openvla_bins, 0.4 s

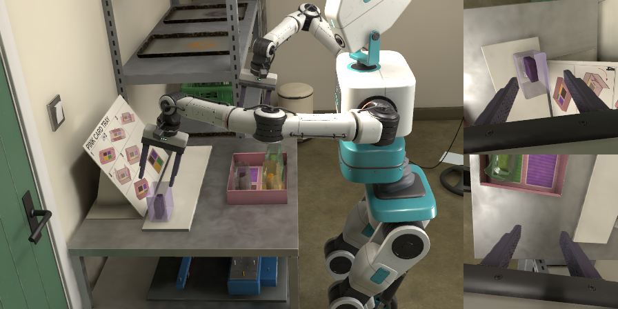R 73 -140 2061, -14 87 47, -99 -16 1, 72. L -231 72 1745, -24 85 48, -97 -26 -2, 84. Base. Camera 1003, -7 -88 -46

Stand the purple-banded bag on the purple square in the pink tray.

134 104 168 128 128 128 143 128 128 128 128 128 128 168 128 128 128
